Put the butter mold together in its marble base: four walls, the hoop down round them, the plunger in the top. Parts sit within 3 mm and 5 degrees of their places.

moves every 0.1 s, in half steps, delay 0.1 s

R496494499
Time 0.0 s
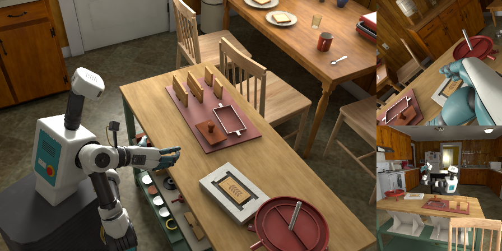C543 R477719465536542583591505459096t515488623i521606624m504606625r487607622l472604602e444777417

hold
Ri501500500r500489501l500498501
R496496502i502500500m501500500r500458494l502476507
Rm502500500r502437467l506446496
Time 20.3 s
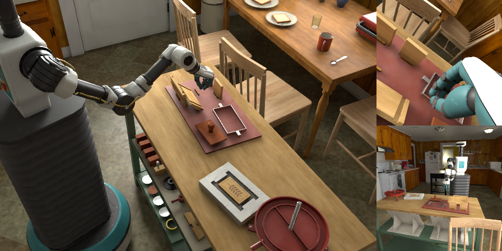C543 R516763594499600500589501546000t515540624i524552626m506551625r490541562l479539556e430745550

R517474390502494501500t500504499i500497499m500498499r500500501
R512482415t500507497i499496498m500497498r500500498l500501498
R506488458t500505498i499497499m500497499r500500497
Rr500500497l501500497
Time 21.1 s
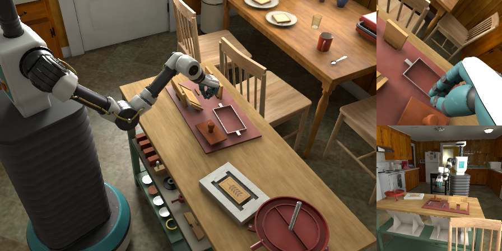C543 R519758575498600501588501548000t515541624i524551625m507551625r490540562l478540556e436747530

Rt500481500i501519500m500519500r500500504l500500504
Rt500485500i499514499m499515500r500500502l500500502
Rr500500502l500500502
Rm500503500
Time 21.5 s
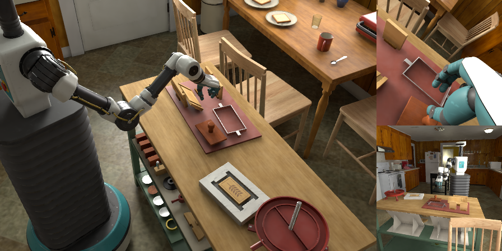C543 R519759574498600501588501548033t515523625i524571625m506571625r490540565l478539559e436747530

hold
hold
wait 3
R496498502497508500500
R493500505494516501500
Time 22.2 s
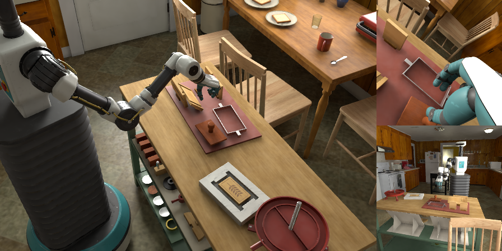C543 R519759574498600500588501548036t515521625i523572625m507572625r490540566l478539560e436747530

R491502511492526504500
R490504512488532506500
R487504513487534507500
R486504514487536507500
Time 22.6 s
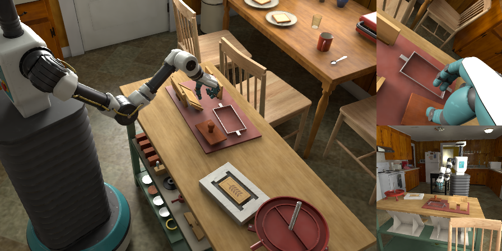C543 R518760576495600495595507531036t515521625i523572625m507572625r490540566l478539560e434746537

R487502513488538508500
R487504513487538510500
R487504513487538510500
R489504514488538511500
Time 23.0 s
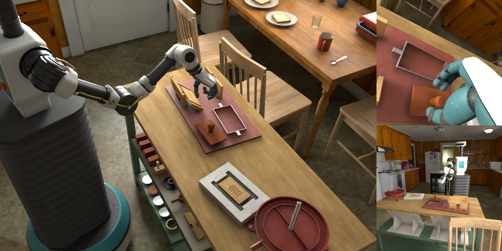C543 R515761578486598489599515504036t515521625i523572625m507572625r490540566l478539560e433743547

R489502514490538512500
R488504511490538512500
R488504511491538514500
R488504511494538513500
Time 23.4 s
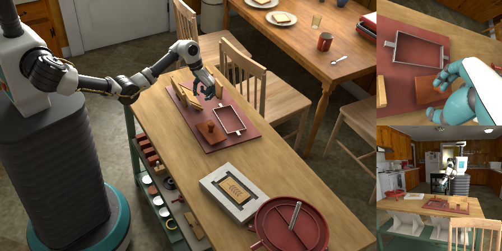C543 R513763581474596487595522476036t515521625i523572625m507572625r490540566l478539560e435736555

R488502511496538515500
R487504510496538515500
R487504510499538514500
R485504509500538513500
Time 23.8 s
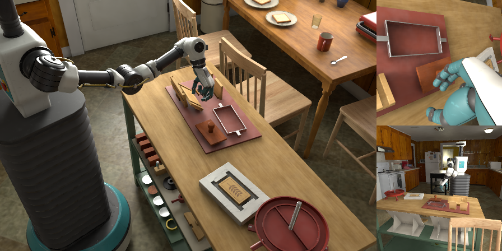C543 R511764583462592493582530452036t515521625i523572625m507572625r490540566l478539560e438726560

R487504507503538513500
R487504507504538514500
R487504507507538513500
R487504507508538512500
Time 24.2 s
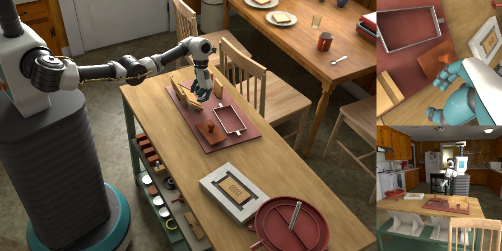C543 R508766585453588506563539433036t515521625i523572625m507572625r490540566l478539560e442716562

R487506507512538510500
R488508508515538510500
R488510508515536510500
R491510508517534511500
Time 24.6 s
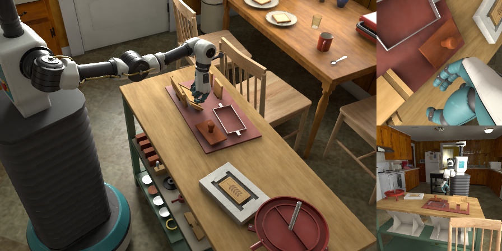C543 R506768588450583527540549423036t515521625i523572625m507572625r490540566l478539560e445711561

R491510508518534512500
R492510509520534511500
R495514506521534509500
R499516507524532509500
